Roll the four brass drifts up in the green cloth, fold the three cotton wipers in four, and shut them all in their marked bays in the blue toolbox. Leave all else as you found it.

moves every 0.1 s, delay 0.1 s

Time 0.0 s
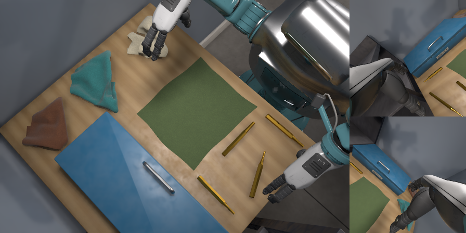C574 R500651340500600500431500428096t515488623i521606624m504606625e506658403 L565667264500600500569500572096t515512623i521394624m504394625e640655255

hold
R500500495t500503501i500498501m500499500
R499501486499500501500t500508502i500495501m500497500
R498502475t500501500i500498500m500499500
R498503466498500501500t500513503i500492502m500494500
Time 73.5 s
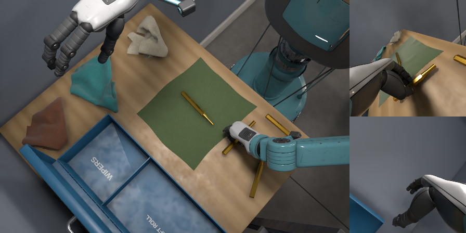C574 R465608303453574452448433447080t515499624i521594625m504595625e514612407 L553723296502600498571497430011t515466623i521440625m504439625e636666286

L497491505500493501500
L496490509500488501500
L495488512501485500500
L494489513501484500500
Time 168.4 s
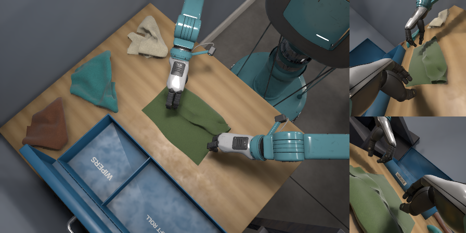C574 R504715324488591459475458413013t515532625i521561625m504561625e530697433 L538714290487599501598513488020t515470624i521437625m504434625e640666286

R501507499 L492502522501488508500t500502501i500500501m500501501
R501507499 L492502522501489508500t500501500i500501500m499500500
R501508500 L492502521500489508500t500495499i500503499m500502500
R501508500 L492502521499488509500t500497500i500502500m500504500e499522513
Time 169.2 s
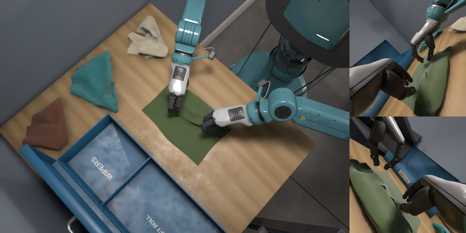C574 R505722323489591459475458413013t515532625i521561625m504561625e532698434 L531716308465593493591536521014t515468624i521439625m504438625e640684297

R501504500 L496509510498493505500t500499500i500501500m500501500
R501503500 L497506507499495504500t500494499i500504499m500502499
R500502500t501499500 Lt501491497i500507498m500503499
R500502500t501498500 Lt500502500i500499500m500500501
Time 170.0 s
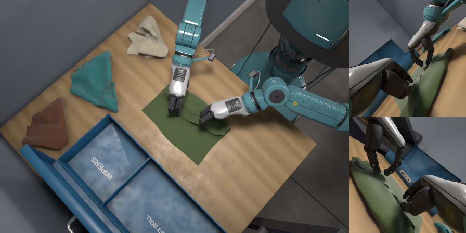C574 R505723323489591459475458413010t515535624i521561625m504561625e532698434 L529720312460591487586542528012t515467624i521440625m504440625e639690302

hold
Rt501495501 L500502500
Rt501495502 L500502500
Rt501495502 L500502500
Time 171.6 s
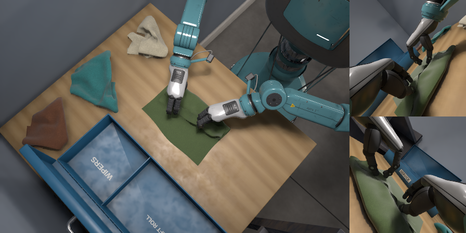C574 R503723322489591459475458413016t516530625i521561625m504561625e531698432 L527722310460591488586542528010t515464624i521440625m504440625e638690303

R498500498t499503499 L497502497t500505501
R497501498 L498502497t500506502
R498502497 L498502497
R498501497 L498502497t500506502
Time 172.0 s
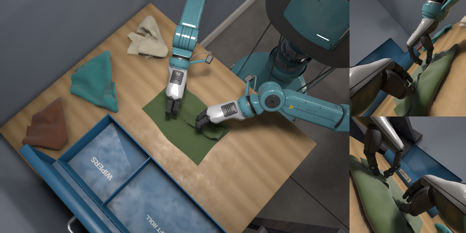C574 R502723321489591459475458413013t515533624i521561625m504561625e531697431 L526722309460591488586542528010t515465624i521440625m504440625e637689303

R498501498 L498503497t500506501
R498501498 L498503497
R498502498 L498503497t499506501
R498502497 L498502497t499506502
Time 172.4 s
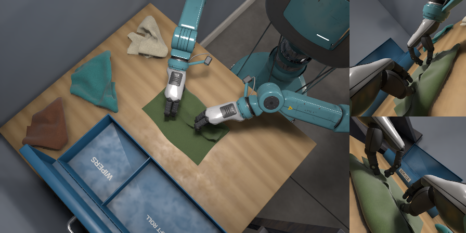C574 R502724320489591459475458413013t515533624i521561625m504561625e531697430 L525722308459591488586542528011t516466624i521440625m504440625e637689303

R498502498 L498502497t499506502
R498501498 L498503497
R497501498 L498503497
R497501497 L497502497
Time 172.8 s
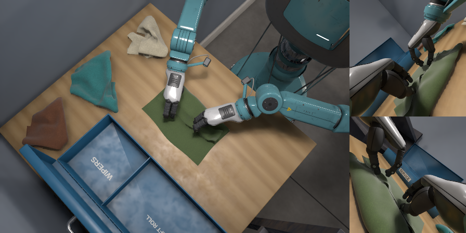C574 R501725319489591459475458413013t515533624i521561625m504561625e530697429 L524722307460591488586542528013t515467625i521440625m504440625e636688303

R498501497 L497501497
R498501498 L498501497t499503500
R498501499 L498501497t499502500
R499501499 Lt499501499
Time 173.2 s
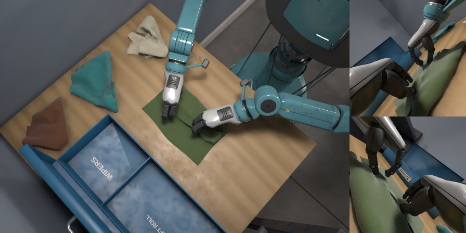C574 R500725318489591459475458413013t515533624i521561625m504561625e530696428 L523722306460591488586542528016t515470625i521440625m504440625e635688303

Lt500500499
Lt500499499
Lt500498500
hold
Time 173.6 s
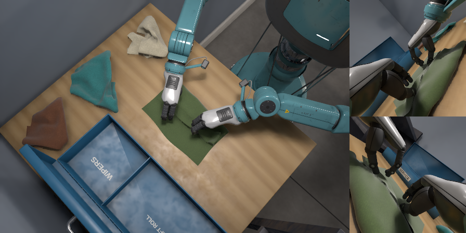C574 R500725318489591459475458413013t515533624i521561625m504561625e530696428 L523722305460591487586542528015t515470624i521440625m504440625e635688303

Lt500498500
Lt500498500
hold
hold
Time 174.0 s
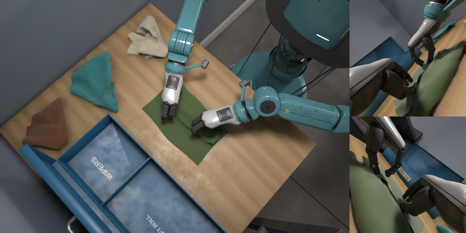C574 R500725318489591459475458413013t515533624i521561625m504561625e530696428 L523722305460591487586542528013t515467624i521440625m504440625e635688303

hold
Lt499499500
hold
hold
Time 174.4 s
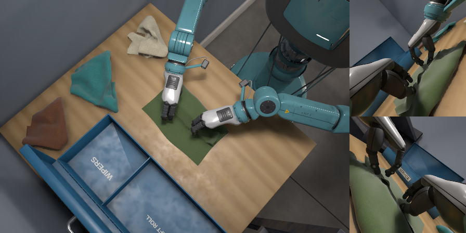C574 R500725318489591459475458413013t515533624i521561625m504561625e530696428 L523722305460591487586542528012t515466624i521440625m504440625e635688303

hold
Lt500501500
hold
hold
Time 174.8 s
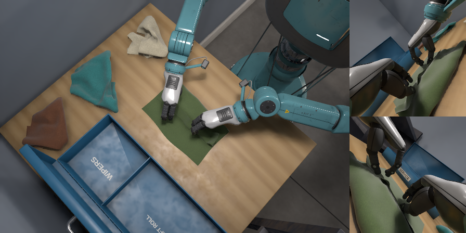C574 R500725318489591459475458413013t515533624i521561625m504561625e530696428 L523722305460591487586542528011t515466624i521440625m504440625e635688303

hold
Lt501501500
hold
hold
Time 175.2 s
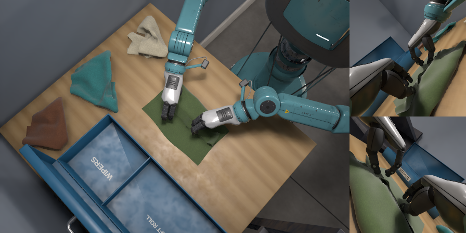C574 R500725318489591459475458413013t515533624i521561625m504561625e530696428 L523722305460591487586542528012t515467624i521440625m504440625e635688303

hold
hold
R500497500
R501494500
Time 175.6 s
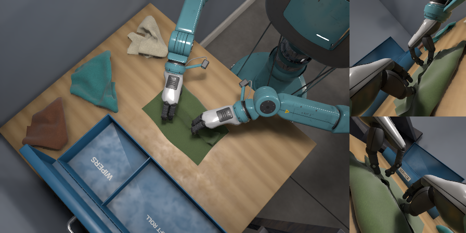C574 R500725318489591459475458413013t515533624i521561625m504561625e530696428 L523722305460591487586542528012t515467624i521440625m504440625e635688303

R503491501
R505490503
R508491504
R509493504
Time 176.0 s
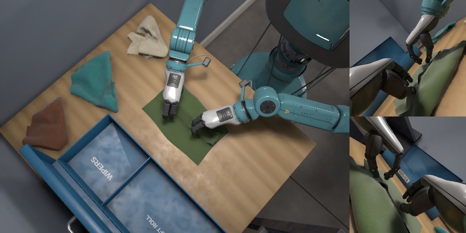C574 R501721319489591459475458413013t515533624i521561625m504561625e530696429 L523722305460591487586542528012t515467624i521440625m504440625e635688303

R508497503
R506501502
R504505501 Lt499500500
R501507500
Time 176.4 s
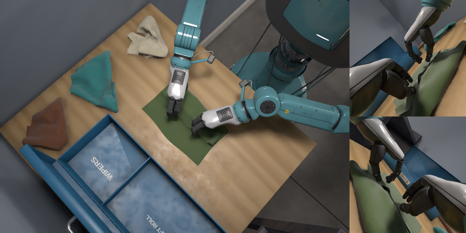C574 R504721320489591459475458413013t515533624i521561625m504561625e531698430 L523722305460591487586542528012t515467624i521440625m504440625e635688303

R500508500
R500506500
R500504500
hold
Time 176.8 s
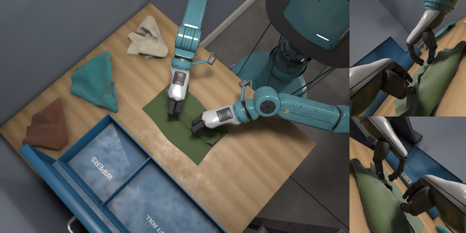C574 R504723320489591459475458413011t515534624i521561625m504561625e532698430 L523722305460591487586542528012t515467624i521440625m504440625e635688303

Rt501498501
hold
hold
R500501500t501498501 L499502499t501500500
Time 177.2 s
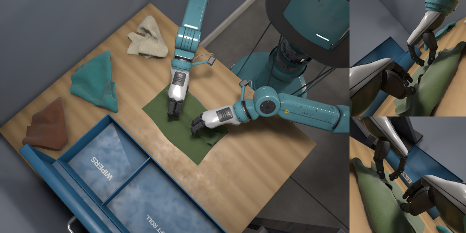C574 R504723320489591459475458413012t515534624i521561625m504561625e532698430 L523722305460591487586542528012t515467624i521440625m504440625e635688303

R500502500 L499503499
Rt501498501 L499503499
R500502500 L499504499
Rt500498500 L498503498t500502501
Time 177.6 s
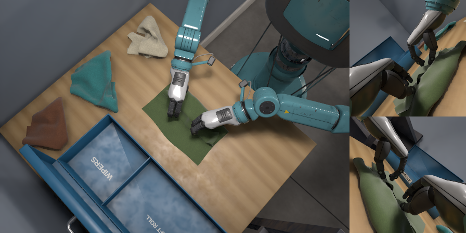C574 R504724320489591459475458413012t515533625i521561625m504561625e532698430 L522723305460591487586542528010t515465624i521440625m504440625e635688303

R500502500 Lt500503501
Rt500497500 L499503498
R500502500 L499503498t500504501
L498502498
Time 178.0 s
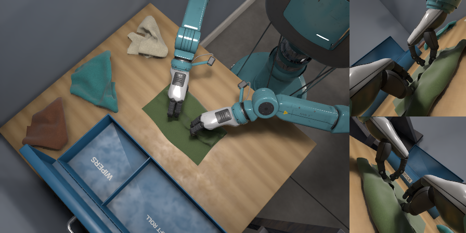C574 R504724320489591459475458413012t515533624i521561625m504561625e532698430 L522724304460591487586542528010t516465624i521440625m504440625e634688304

L498503498t499504501
R500502500 Lt499504501
L499503498t499505501
hold
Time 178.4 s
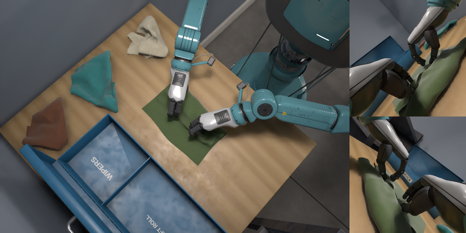C574 R504724320489591459475458413012t515533624i521561625m504561625e532698430 L521724304460591487586542528011t516465624i521440625m504440625e634688304

R500502500 L499503498
L499503498t499505501
R500503500 L498503498t499505501
L498504498
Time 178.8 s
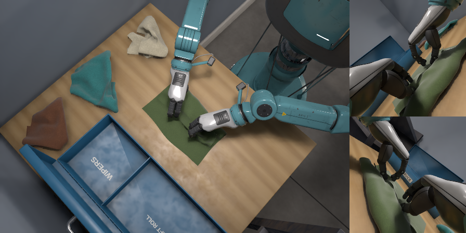C574 R504725320489591459475458413012t515533624i521561625m504561625e532698430 L521724303460591487586542528011t516466624i521440625m504440625e633687304

L499504498
L499503497t499505501
hold
hold
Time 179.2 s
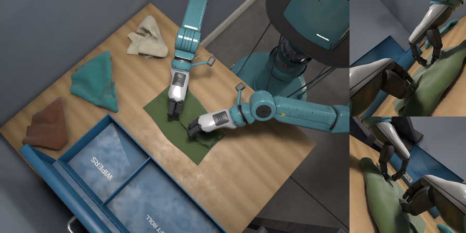C574 R504725320489591459475458413012t515533624i521561625m504561625e532698430 L520724303460591488586542528012t516467624i521440625m504440625e633687304

Rt501496501 Lt498505501
hold
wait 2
L500504499t498505501
hold
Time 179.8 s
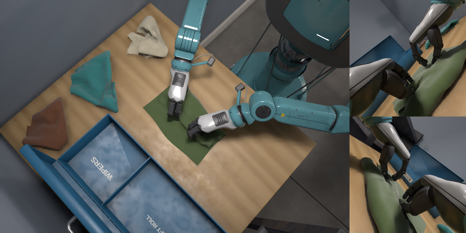C574 R504725320489591459475458413013t515533624i521561625m504561625e532698430 L520724303459591488586542528012t515467624i521440625m504440625e633687304

hold
Rt502497501
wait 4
Rt501498500
hold
hold
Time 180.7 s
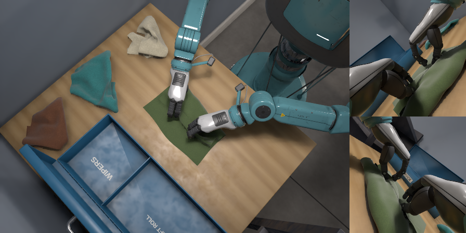C574 R504725320489591459475458413013t515533624i521561625m504561625e532698430 L520724303460591488586542528012t515467624i521440625m504440625e632687304

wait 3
R500502499
L500504498
R499502498 L499504497
R498502497 L498504497
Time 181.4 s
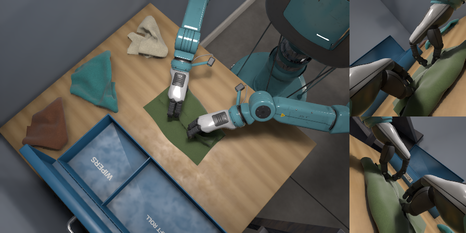C574 R504725320489591459475458413013t515533624i521561625m504561625e532698430 L520724303460591488586542528012t515467624i521440625m504440625e632687304

R498502497 L498504496
R497502497 L497504496
R497502497 L497504496
R497502497 L497504496
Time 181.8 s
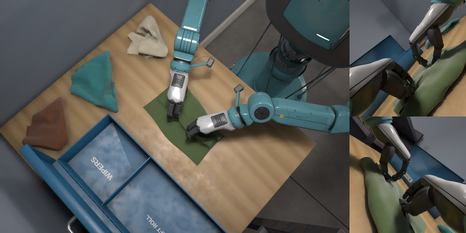C574 R503725319489591459475458413013t516533624i521561625m504561625e532698429 L519724302460591488586542528013t515467625i521440625m504440625e631686304

R497503497t500498501 L498504496
R496503496 L498504496
R496503496t499498501 L497504496
R497503497 L497504496t499503501
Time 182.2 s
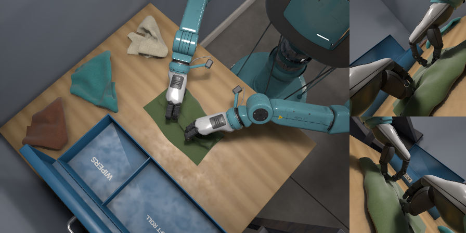C574 R502725318489591459475458413013t517533625i521561625m504561625e531697428 L518724301460591488586542528013t515468625i521440625m504440625e630686304

R497503497t498498500 L497504497
R497503497 L497504496
R496503496 L497504496t499502500
R496503496t498498500 L497505496
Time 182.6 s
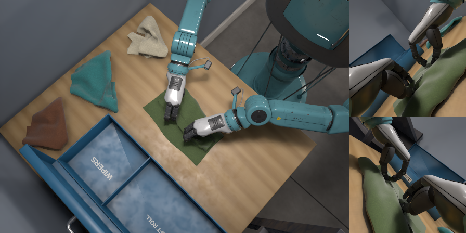C574 R502725317489591459475458413013t516533624i521561625m504561625e531697427 L517724300460591488586542528013t515468625i521440625m504440625e629685304

R497503497 L497504496
R497503497 L496503496t499502500
R496503497t498497501 L496503497
R496503496 L497504497
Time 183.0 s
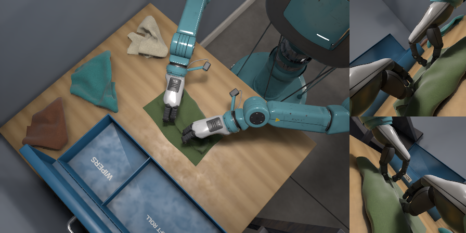C574 R501725316489591459475458413012t515534624i521561625m504561625e531696425 L515725299460591488586542528013t515468624i521440625m504440625e628685305

R496503497 L497504497
R496503497 L497503497
R496503497 L497503497t499502501
R496503497 L497504496
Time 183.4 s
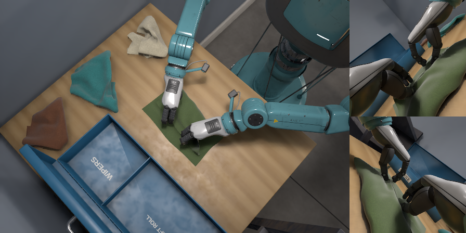C574 R500725315489591459475458413012t515533624i521561625m504561625e530696424 L514725298460591488586542528013t515467624i521440625m504440625e627684305

R496503497t498497501 L496504496
R496503497
R496503497 L497504496
R496503497 L497504496
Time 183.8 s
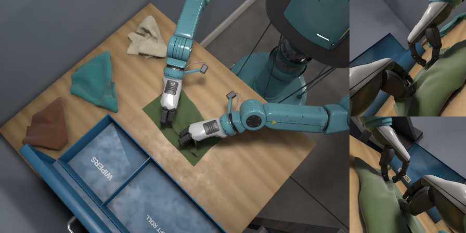C574 R499725314489591459475458413013t515533625i521561625m504561625e530695423 L513725297460591488586542528012t515467624i521440625m504440625e626683305

R496504497 L496504496
R497504497
Rt499497500 L498504498
hold
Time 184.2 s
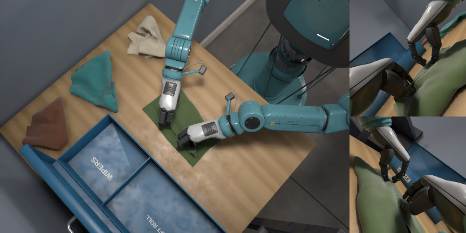C574 R498725313489591459475458413013t515533625i521561625m504561625e529694422 L512725296460591488586542528012t515467624i521440625m504440625e625683306

hold
hold
hold
hold
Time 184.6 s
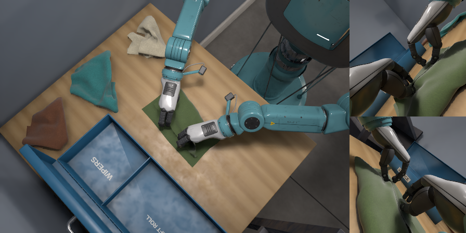C574 R498725313489591459475458413013t515533624i521561625m504561625e529694422 L512725296460591488586542528012t515467624i521440625m504440625e624683306

hold
hold
hold
hold
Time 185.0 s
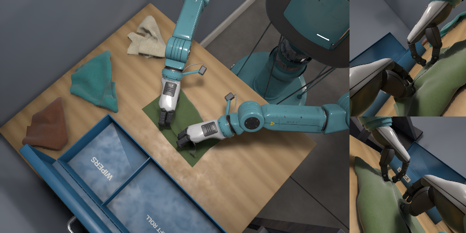C574 R498725313489591459475458413013t515533624i521561625m504561625e529694422 L512725296460591488586542528012t515467624i521440625m504440625e624683306

hold
hold
Rt500498501
hold
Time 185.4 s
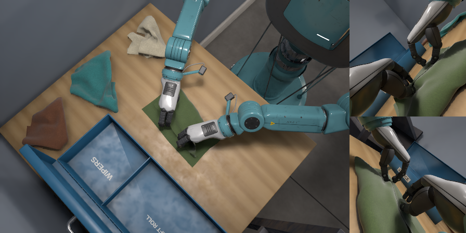C574 R498725313489591459475458413013t515533624i521561625m504561625e529694422 L512725296460591488586542528012t515467624i521440625m504440625e624683306

hold
hold
Lt499503500
hold
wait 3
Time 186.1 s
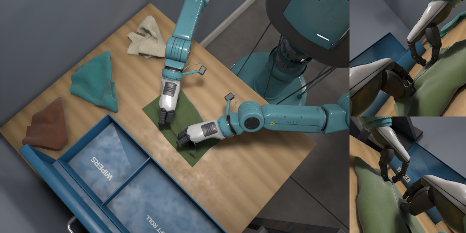C574 R498725313489591459475458413013t515533625i521561625m504561625e529694422 L512725296460591488586542528012t515467624i521440625m504440625e624683306

hold
hold
Lt499502501
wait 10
Lt500502501
hold
hold
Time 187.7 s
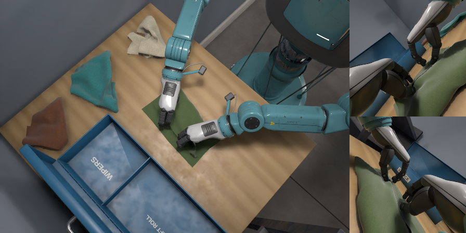C574 R498725313489591459475458413013t515533625i521561625m504561625e529694422 L512725296460591488586542528012t515467625i521440625m504440625e624683306

hold
Lt500503500
Rt499498500
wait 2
R499503499 Lt499503501
hold
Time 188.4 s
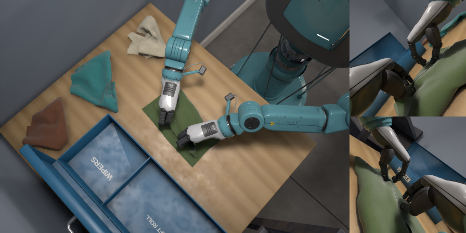C574 R498725313489591459475458413013t515533624i521561625m504561625e529694422 L512725296460591488586542528012t515467624i521440625m504440625e624683306

hold
Rt499497501
R499501499 L500502499
R499500499 L500501499
R499500499 L499500500
R499499500 L498499501
L499500503
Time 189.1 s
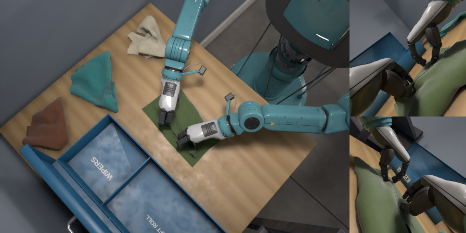C574 R498725312489591459475458413014t515532625i521561625m504561625e529694422 L512725296460591488586542528013t515468625i521440625m504440625e624683306

R500500501t500499500 L500500505
R501500502 L501500505t500501500
R502500502t500501500 L502500504t501500500
L502501504
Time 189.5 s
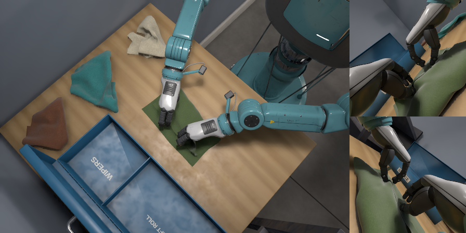C574 R498725313489591459475458413014t515531625i521561625m504561625e529695423 L512725297460591487586542528014t514469625i521440625m504440625e625683306

R502501501 L502501504t501499500
R502501502t500501500 L502500504
R501500502 L503500504t501499500
R501500502 L503501504
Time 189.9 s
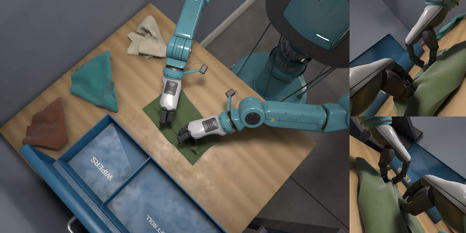C574 R499725314489591459475458413013t515533625i521561625m504561625e530695423 L513725299460591487586542528013t515467625i521440625m504440625e626684306

R501500502 L502501504
R501501502 L502501503t501501500
R501500502 L502501504
R502500502 L503501504
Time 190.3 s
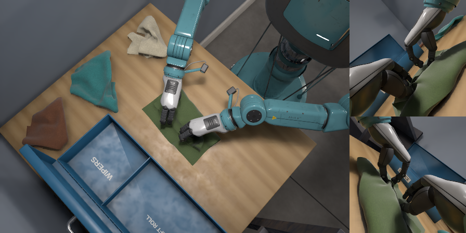C574 R499725314489591459475458413013t515533625i521561625m504561625e530695424 L514725300460591487586542528011t515466624i521440625m504440625e627685306

L503501504
R502500501 L503501504t501502500
R502500501 L502501504t501503500
R501501501
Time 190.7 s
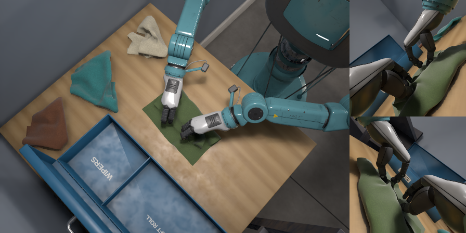C574 R500725315489591459475458413013t515533625i521561625m504561625e530696425 L515725302460591487586542528011t515465624i521440625m504440625e628686306

Rt501500499
hold
Lt501504501
hold
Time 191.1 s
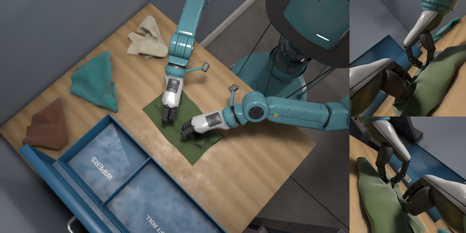C574 R500725315489591459475458413012t515534624i521561625m504561625e530696425 L515725302460591487586542528011t515466624i521440625m504440625e628686306

Lm500499500
R500500500t500499501
R500499500t500498501 L500501500t501504502
R499494499 L499497499
